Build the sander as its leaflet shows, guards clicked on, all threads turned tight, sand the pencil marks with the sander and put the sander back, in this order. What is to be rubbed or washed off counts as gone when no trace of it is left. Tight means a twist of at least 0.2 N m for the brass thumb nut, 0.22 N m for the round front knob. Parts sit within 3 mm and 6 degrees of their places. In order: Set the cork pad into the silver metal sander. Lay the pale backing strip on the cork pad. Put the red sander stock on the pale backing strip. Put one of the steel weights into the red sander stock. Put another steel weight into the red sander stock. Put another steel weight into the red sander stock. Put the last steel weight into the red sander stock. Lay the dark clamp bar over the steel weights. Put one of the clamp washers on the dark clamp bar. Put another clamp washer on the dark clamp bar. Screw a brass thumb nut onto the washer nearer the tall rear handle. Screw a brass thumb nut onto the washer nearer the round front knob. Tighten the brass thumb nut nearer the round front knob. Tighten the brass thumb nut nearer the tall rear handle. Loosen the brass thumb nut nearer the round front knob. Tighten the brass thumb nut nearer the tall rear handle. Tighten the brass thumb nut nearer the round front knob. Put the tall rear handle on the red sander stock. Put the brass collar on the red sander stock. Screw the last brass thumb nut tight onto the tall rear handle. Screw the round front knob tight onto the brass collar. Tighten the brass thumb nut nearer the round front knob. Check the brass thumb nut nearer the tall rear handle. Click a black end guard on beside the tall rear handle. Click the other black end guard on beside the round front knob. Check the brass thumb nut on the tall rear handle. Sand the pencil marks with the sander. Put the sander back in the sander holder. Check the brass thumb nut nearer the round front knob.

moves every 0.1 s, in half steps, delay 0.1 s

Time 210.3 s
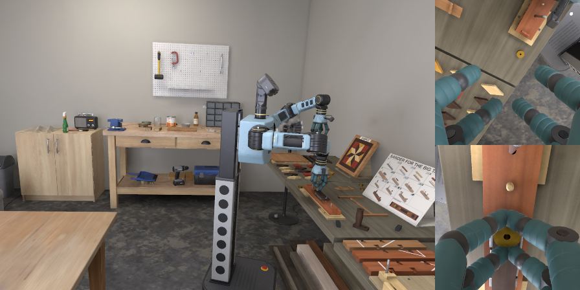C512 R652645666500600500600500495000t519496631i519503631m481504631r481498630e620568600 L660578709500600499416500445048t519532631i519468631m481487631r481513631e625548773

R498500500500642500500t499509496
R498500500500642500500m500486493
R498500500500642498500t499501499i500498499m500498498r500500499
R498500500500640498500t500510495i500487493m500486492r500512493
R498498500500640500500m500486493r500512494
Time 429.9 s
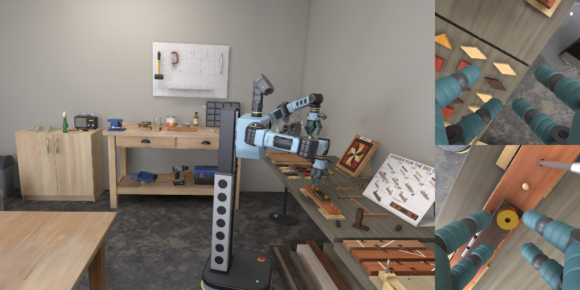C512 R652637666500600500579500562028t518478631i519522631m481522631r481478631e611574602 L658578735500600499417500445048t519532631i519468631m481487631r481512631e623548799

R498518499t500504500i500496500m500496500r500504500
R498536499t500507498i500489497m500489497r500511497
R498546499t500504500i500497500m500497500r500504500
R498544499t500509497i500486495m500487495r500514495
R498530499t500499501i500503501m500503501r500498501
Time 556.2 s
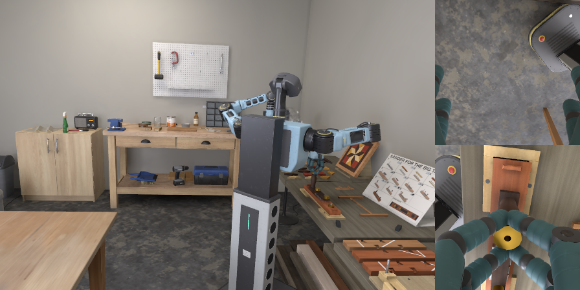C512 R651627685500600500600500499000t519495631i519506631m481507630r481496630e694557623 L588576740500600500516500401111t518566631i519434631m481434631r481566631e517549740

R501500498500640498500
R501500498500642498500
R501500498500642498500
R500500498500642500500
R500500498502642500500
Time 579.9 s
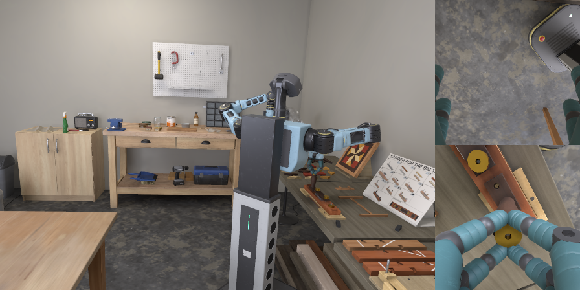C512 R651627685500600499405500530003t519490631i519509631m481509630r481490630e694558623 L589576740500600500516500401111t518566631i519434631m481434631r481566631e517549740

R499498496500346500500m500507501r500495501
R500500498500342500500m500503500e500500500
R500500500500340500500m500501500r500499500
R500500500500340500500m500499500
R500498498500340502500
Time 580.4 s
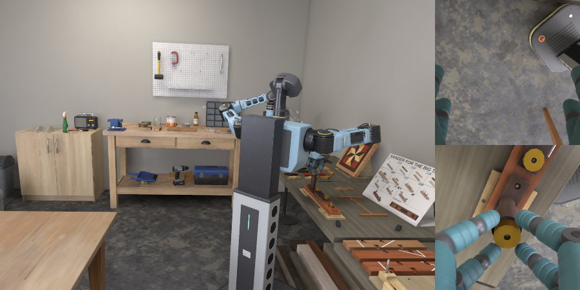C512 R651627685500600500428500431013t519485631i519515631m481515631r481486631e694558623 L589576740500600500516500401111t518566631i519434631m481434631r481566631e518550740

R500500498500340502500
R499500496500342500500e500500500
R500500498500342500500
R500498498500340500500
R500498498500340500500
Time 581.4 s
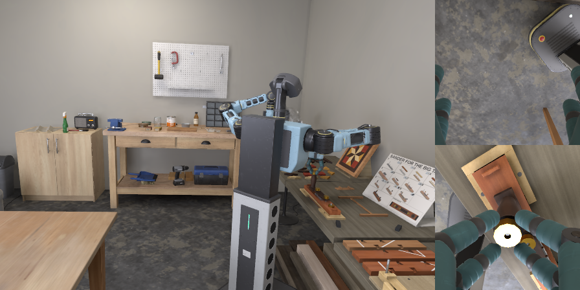C512 R651627685500600499598500481013t519485631i519515631m481514631r481486631e694560623 L588576740500600500516500401111t518566631i519434631m481434631r481566631e518550740

R501498498500342500500
R500500498500342500500e500504502
R499500496500342502500
R499500496500340502500
R500500498500340502500
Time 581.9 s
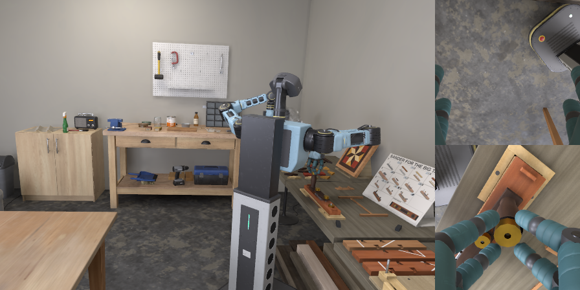C512 R651627685500600500562500578013t519485631i519515631m481514631r481486631e694561623 L588576740500600500516500401111t518566631i519434631m481434631r481566631e517549740

R500498498500340500500e500498500
R500498498500340500500
R500498498500348500500
R500500498500388500500
hold
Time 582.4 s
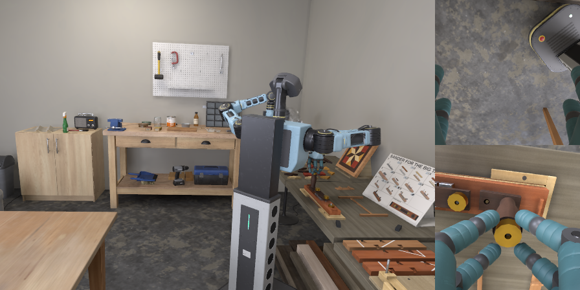C512 R651627685500600500465500593013t519485631i519515631m481514631r481486631e694561623 L588576740500600500516500401111t518566631i519434631m481434631r481566631e517549740

R500500498500474500500
hold
hold
hold
hold
R500498498500514500500t500505500i500494500m500495500r500505500
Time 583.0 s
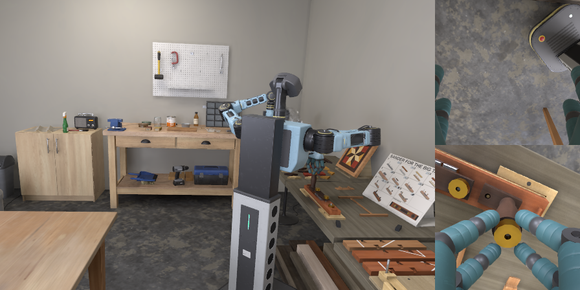C512 R651627685500600500454500589013t519485631i519515631m481514631r481486631e694561623 L588576740500600500516500401111t518566631i519434631m481434631r481566631e517549740

R500498498500532500500
R500500498500572500500t500505500m500495500
R501500498500612500500t500505500i500494500m500495500r500505500e500496500
R501500498500640500500t500505500i500494500m500495500r500505500
R500500498500654500500t500505500m500499500
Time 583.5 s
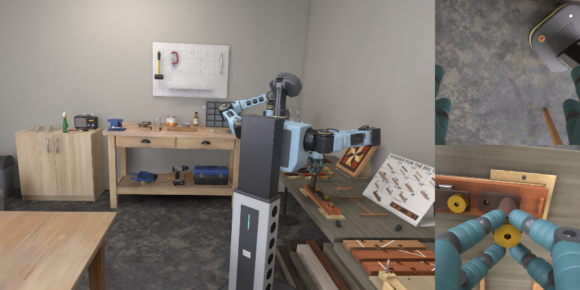C512 R651627685500600500503500600000t519493631i519507632m481508631r481492631e694561623 L588576740500600500516500401111t518566631i519434631m481434631r481566631e517549740

R499500496500658500500t500502499i500497499m500497499r500502499
R500500498500660498500t500505497i500492496m500491496r500507497e499492502
R500498498500660498500t500508496i500487494m500486494r500511495
R500498498501660498500t500510496i500486493m500485493r500512494
R499498496502660500500
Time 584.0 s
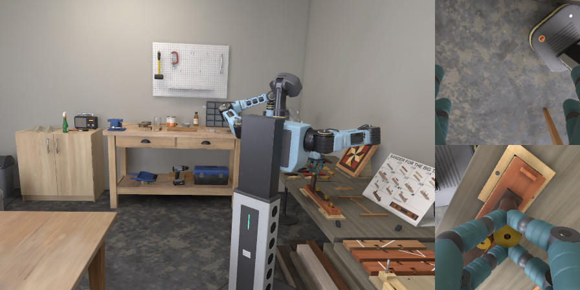C512 R651627685500600499590500544000t519494631i519505631m481506631r481495630e694560623 L588576740500600500516500401111t518566631i519434631m481434631r481566631e517549740

R499498496502660500500
R499498496500660500500
R500498498500660500500e499494502
R500498498500660500500
R500498498500660498500
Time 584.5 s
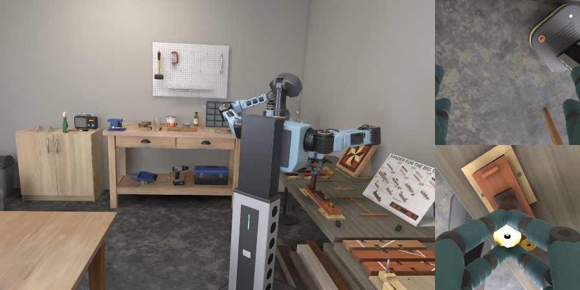C512 R651627685500600500580500440000t519494631i519505631m481506631r481495630e694560623 L589576740500600500516500401111t518566631i519434631m481434631r481566631e517549740

R500498498500660498500
R500498498500658498500
R500498498500658500500e500496500
R500498498502660500500
R501498498500660500500
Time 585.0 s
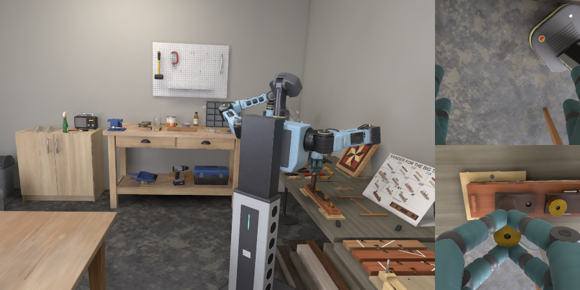C512 R651627685500600500484500401000t519494631i519505631m481506631r481495630e694559623 L588576740500600500516500401111t518566631i519434631m481434631r481566631e517549740

R501498498500660498500
R500498498500660500500e499496502
R500498498500660500500
R499498496500660500500
R501498496500660500500
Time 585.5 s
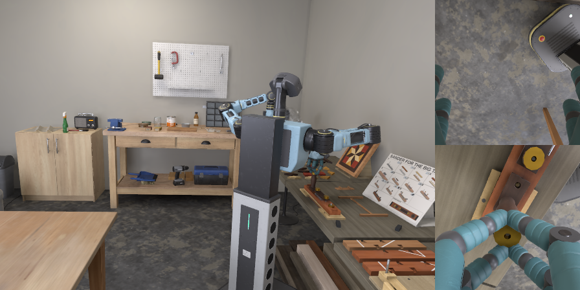C512 R651627685500600500405500469000t519494631i519505631m481506631r481495630e694559623 L588576740500600500516500401111t518566631i519434631m481434631r481566631e517549740

R499498496500660500500e498490500
R500498498500652500500
R500498498500612500500
hold
R501498496500526500500
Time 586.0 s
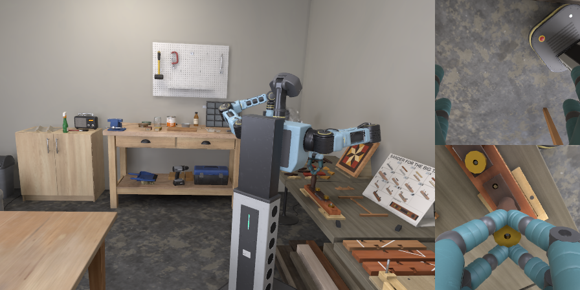C512 R651627685500600500416500555000t519494631i519505631m481506631r481495630e694557623 L588576740500600500516500401111t518566631i519434631m481434631r481566631e517549740

Rt499507497i500488495m500488495r500510496
Rt499506498i500490496m500490496r500508497
Rt500506497i500490495
hold
R500498498500492500500t500504498i500495497m500494497r500503498
R500498498500480500500t499500500i500501500m500499500r500499500
R500498498500450500500t500491500i500509499m500508499r500491500
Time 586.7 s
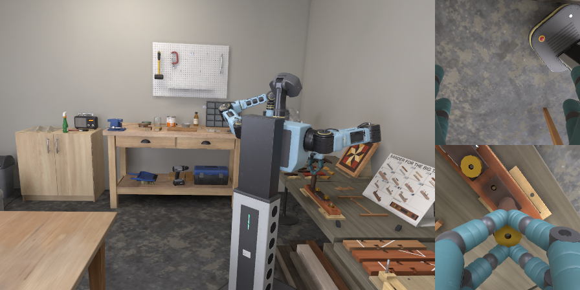C512 R651627685500600500417500556000t519494631i519506631m481507631r481494631e694557623 L588576740500600500516500401111t518566631i519434631m481434631r481566631e517549740

R499498496500408500500
R500500498500374500500t500493500r500493500
R500500498500354500500i500503500
R500500498500346500500m500501500e500500500
R500500498500342500500
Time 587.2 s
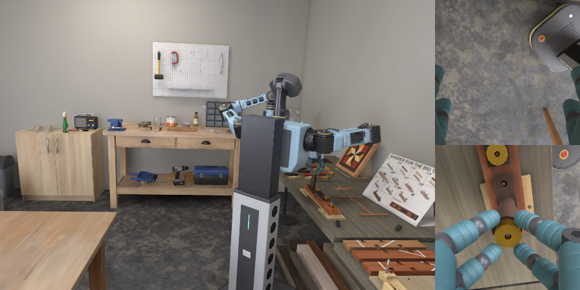C512 R651627685500600499401500489012t519485631i519514631m481514631r481486631e694559623 L588576740500600500516500401111t518566631i519434631m481434631r481566631e517549740

R500500498500342500500
R500498498500342500500
R500498498500342500500
R499500496500342502500e500500500
R499500496500340502500
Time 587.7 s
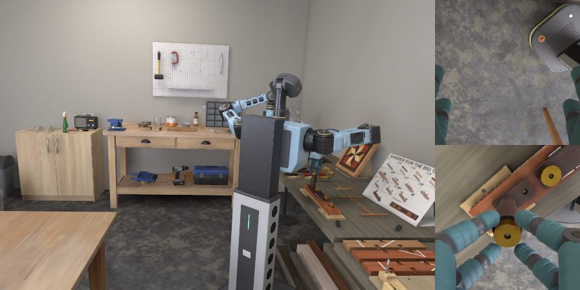C512 R651627685500600500463500407013t519485631i519514631m481514631r481485631e694559623 L588576740500600500516500401111t518566631i519434631m481434631r481566631e518550740

R500500498500340500500
R500498498500342500500
R500498498500342500500
R500498498500342500500
R500500498500342502500e501500498
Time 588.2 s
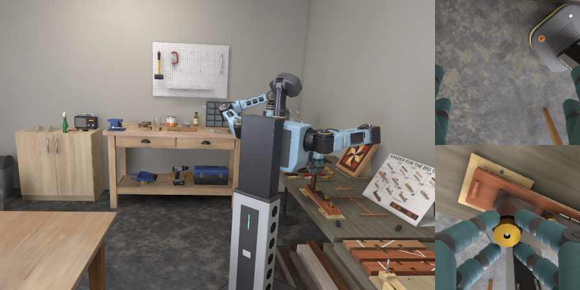C512 R651627685500600499565499424013t519485631i519514631m481514631r481485631e694560623 L588576740500600500516500401111t518566631i519434631m481434631r481566631e517549740

R500500498500342502500
R500500498500342502500
R500498498500342500500
R500498498500342500500
R499500496500340500500
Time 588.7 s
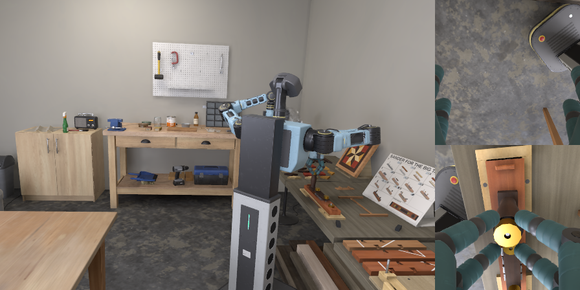C512 R651627685500600500598500521013t519485631i519514631m481514631r481485631e694560623 L588576740500600500516500401111t518566631i519434631m481434631r481566631e517549740

R499500496500340502500e500502500
R501500498500366502500
R501498498500414500500
R501500498500458500500
hold
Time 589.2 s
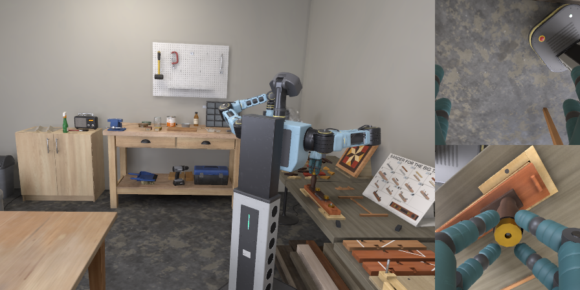C512 R651627685500600500545500589013t519485631i519514631m481514631r481485631e694561623 L588576740500600500516500401111t518566631i519434631m481434631r481566631e517549740

hold
hold
hold
R500498498500514500500t500505500i500495500m500496500r500505500
R498498499500532500500
R498498499500572500500t500505500
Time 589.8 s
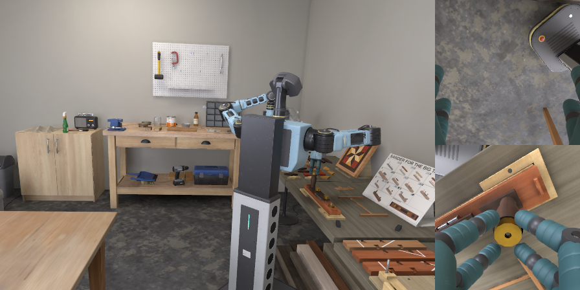C512 R651627685500600500544500590009t519487631i519513631m481513631r481487631e694561623 L588576740500600500516500401111t518566631i519434631m481434631r481566631e517549740

R500500498500610500500t500505500i500495500m500496500r500505500
R500500498500640500500t500505500i500495500m500496500r500505500e500496500
R500500498502652500500t500505500i500495500m500496500r500505500
R500498498501658498500t500502499i500499499m500499499r500501499
R500498498500658498500t500506497i500493497m500493497r500507497
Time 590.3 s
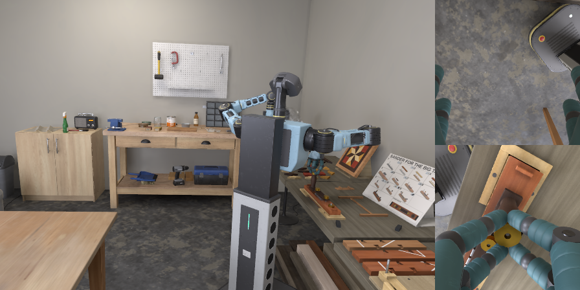C512 R651627685500600500595500531000t519494632i519507631m481508631r481494631e694560623 L588576740500600500516500401111t518566631i519434631m481434631r481566631e517549740

R500498498500658500500t500509496i500487494m500488495r500512495e499496502
R500498498500658500500t500510495i500486493m500487494r500513494
R499498496502660500500i500487494
R499498496500660500500
R500498498500660500500e497492503
